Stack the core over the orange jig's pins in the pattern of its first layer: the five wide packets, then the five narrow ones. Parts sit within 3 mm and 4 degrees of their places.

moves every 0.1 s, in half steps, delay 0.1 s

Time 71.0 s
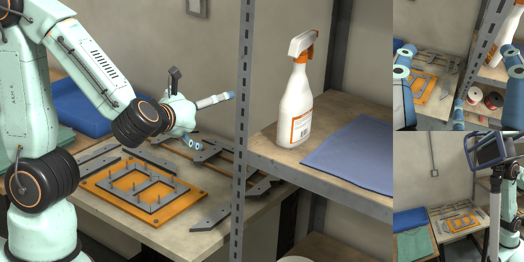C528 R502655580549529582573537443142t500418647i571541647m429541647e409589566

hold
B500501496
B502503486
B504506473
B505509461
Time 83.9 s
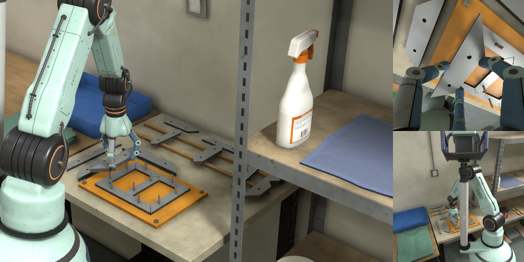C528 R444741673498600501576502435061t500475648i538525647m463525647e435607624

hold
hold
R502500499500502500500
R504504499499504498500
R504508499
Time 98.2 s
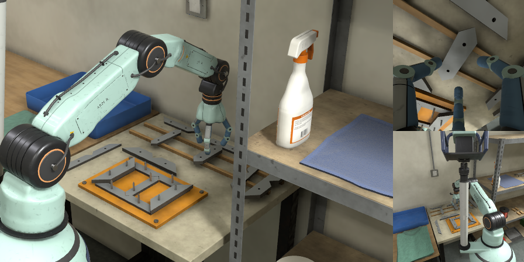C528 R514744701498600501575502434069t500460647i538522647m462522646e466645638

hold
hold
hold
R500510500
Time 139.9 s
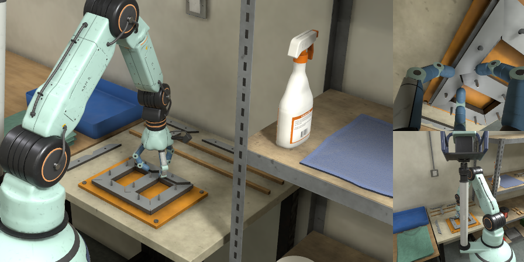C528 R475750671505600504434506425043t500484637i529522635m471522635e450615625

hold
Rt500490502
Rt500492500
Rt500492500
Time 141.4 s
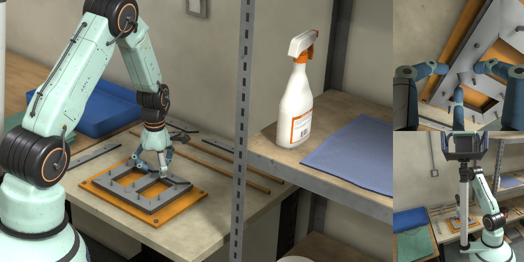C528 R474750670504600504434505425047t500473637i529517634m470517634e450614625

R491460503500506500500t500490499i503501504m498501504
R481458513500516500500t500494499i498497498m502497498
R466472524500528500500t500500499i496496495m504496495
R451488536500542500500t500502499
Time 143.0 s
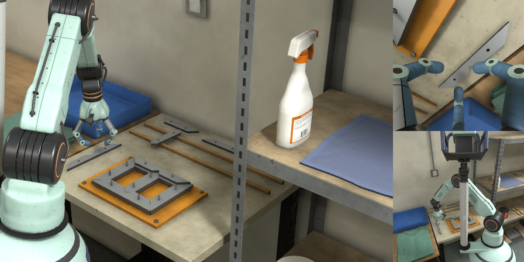C528 R423747706505600497419505558052t500466635i529517635m471517635e422624645

R479516513502518499500
R488508508503508501500
R497504503501504502500
hold
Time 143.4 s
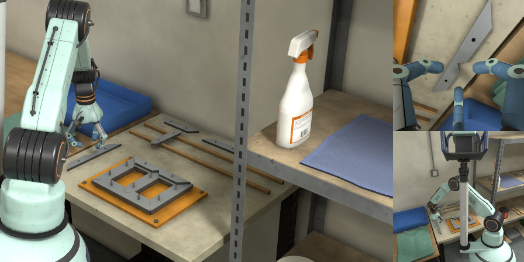C528 R419750708504600497426505568052t500466635i529517635m471517635e420627647

R500500500
hold
hold
R499510498
R499520498
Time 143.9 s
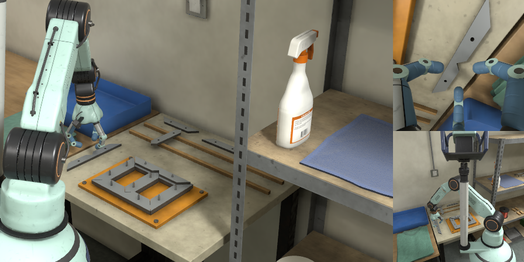C528 R419750709504600497427505568052t500466635i529517635m471517635e420627648

R499526498
R499528498
R500524500
R500518500
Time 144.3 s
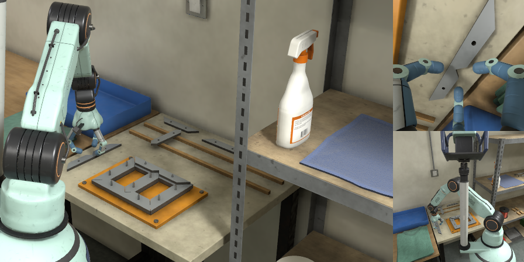C528 R418756708504600497427505568052t500466635i529517635m471517635e420630650

R500514500
R500508500
R500504500
hold
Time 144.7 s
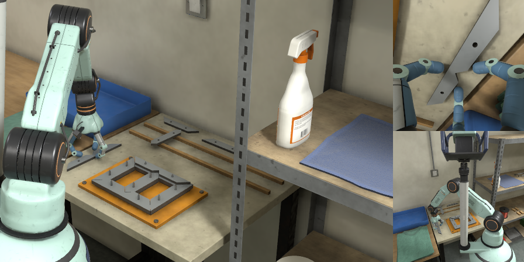C528 R418758708504600497427505568052t500466635i529517635m471517635e420632651

hold
hold
Rt500509503
Rt500505507
Rt500510503
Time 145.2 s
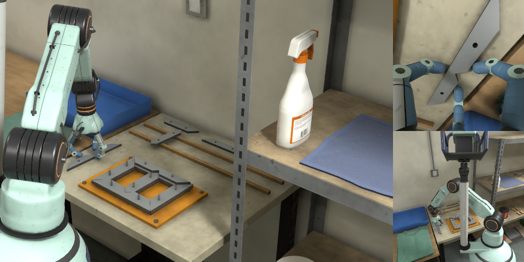C528 R418758708504600497427505568049t500470637i529517635m471517635e420632651

Rt500518494
R500500500t500518494
Rt500518493
Rt500517492
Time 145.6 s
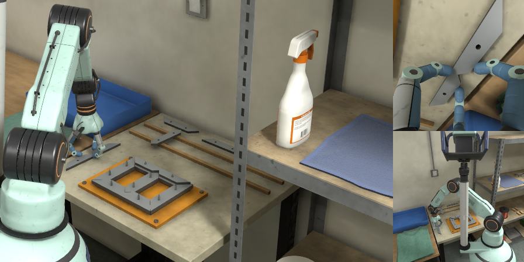C528 R419758708504600497427505568043t500483637i529521635m471521636e420632651

Rt500517492m500496499
Ri500494499m500494499
Rt500514492i500492499
Rm501491499
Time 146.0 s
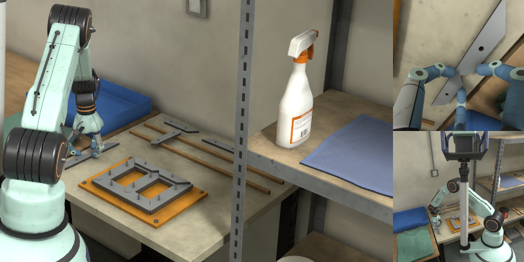C528 R418758708504600497427505568043t500487638i529524635m471524636e420632651

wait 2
R500500500
R500496500
R500490500
R500482500
R500474500
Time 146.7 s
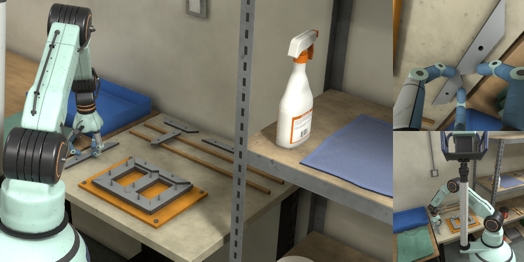C528 R418757708504600497427505568044t500486638i530524635m470524636e420631650

R501468497
R505462490500506500500
R510456480500514500500
R520458459500528500500
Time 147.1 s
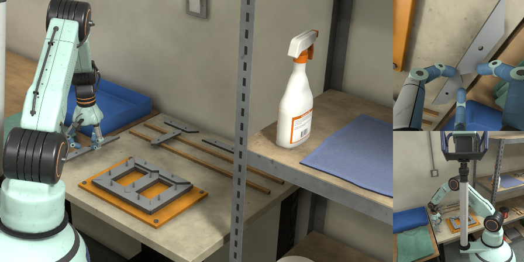C528 R419750707504600497429505571044t500486639i530524635m470524636e420627647

R530464439500540500500
R541468421500552500500
R548472410500562500500
R550482405500566500500
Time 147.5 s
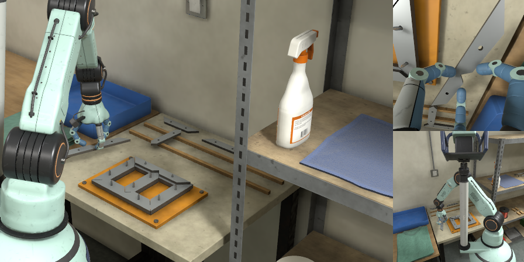C528 R426742692502600497457504590044t500486639i530524635m470524636e425616638

R549492403500566500500
R549498403498566501500
R550498405498566501500
R550500405500564500500
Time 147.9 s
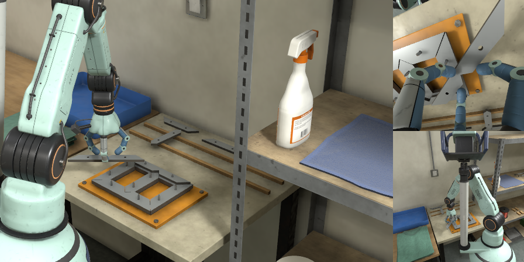C528 R437741671500600496506504600044t500486639i530524635m470524636e431607625

R546500406500562500500
R541502416500558500500
R537504428500550500500
R528504446497538499500
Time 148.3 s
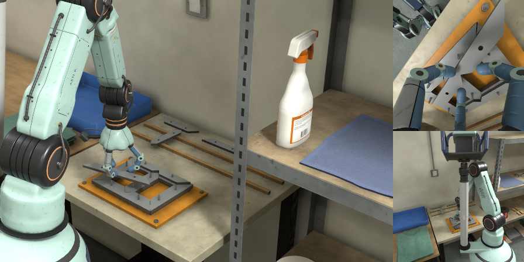C528 R447741651498600498550503587044t500486639i530524635m470524636e437602615

R521504461497528499500
R513502477500516500500
R506500487500508500500
R502498495
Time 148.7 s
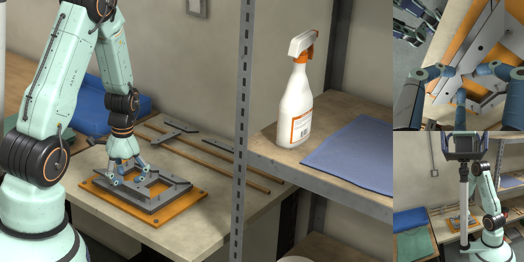C528 R451743644497600498565503576044t500486639i530524635m470524636e439601611

hold
hold
R500502500498500501500
R500508500496500501500
R502510499
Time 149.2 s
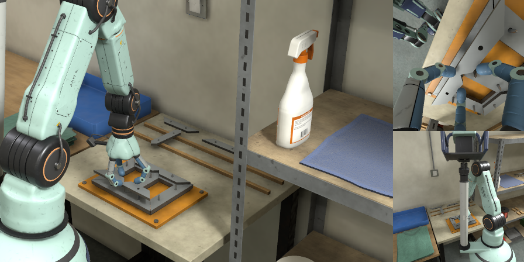C528 R451744643497600496566505575044t500486639i530524635m470524636e440602612

R502510499
R500510500
R500512500
R500510500
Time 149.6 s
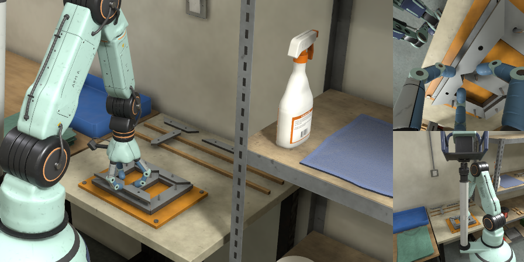C528 R451746643497600496566505575044t500486639i530524635m470524636e442603614

R500510500
R500510500
R500510500
R500506500
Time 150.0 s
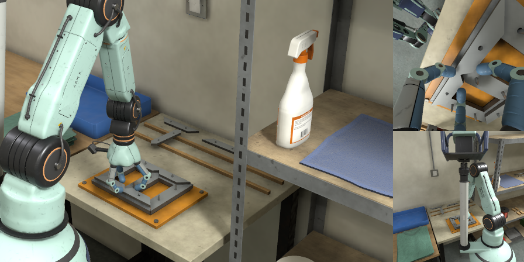C528 R451749643497600496566505575044t500486639i530524635m470524636e443605616

R500502500
hold
hold
Rt500498499
Rt500491501
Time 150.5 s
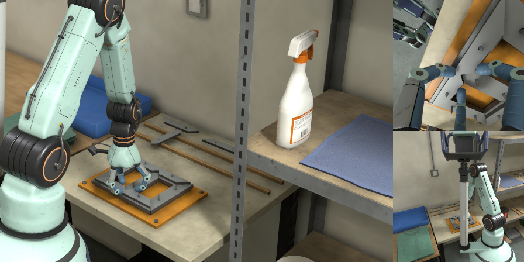C528 R451750643497600496566505575044t500486639i530523635m470523636e443606617

Rt500491500
Rt500491500
Rt500491500
Rt500496499
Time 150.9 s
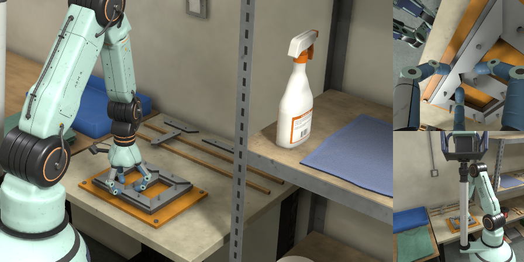C528 R452749644497600496566505575048t500475639i530520635m471520636e443605616

Rt500499499
hold
hold
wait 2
R503502501t500500501i500498499m501497499
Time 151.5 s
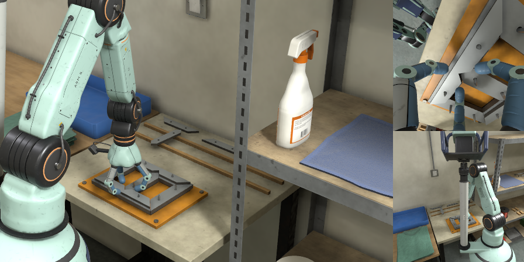C528 R452749644497600496566505575050t500473638i530520635m471520636e443605616

R506498506t500501500i499500500m500500501
R506484506t500498499i502503503m498503503
R504472505500502500500t500487498i507504509m493505509
R504460511500506500500t500489498i504500505m496501504
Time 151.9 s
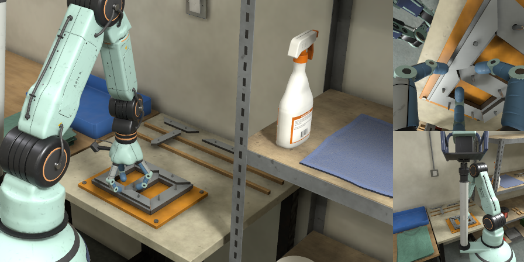C528 R453747645497600496566505575053t500472637i531521637m469521638e443605616

R506458523500512500500t500495498i498497498m501497498
R512472547500526500500t500502499i494495494m505495493
R520490571500538500500i496497495
R529500592500548500500t500501500
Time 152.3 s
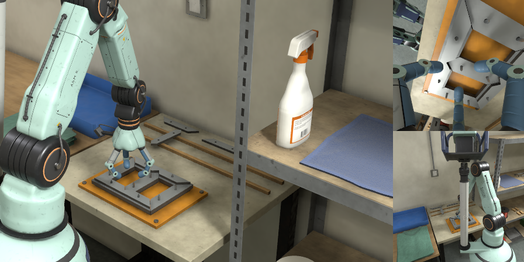C528 R455740652497600496576505565054t500465636i530518637m470518637e440602612

R534502605500556500500
R533502609502558499500
R532500612502560499500
R531500610502560499500t500501499
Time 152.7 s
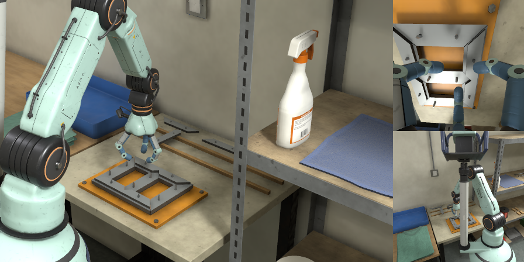C528 R462740676495600498596505527053t500465636i530517635m471517635e443610623

R533500609502558499500
R534500611502560499500
R532502612502560499500
R532504612502560499500
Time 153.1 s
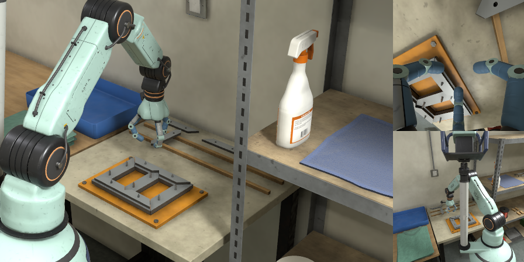C528 R469740700495600500598505481052t500466635i530517635m471517635e446622635

R533508609501558497500
R529518598501552497500
R525524585502544499500
R519524563504534499500
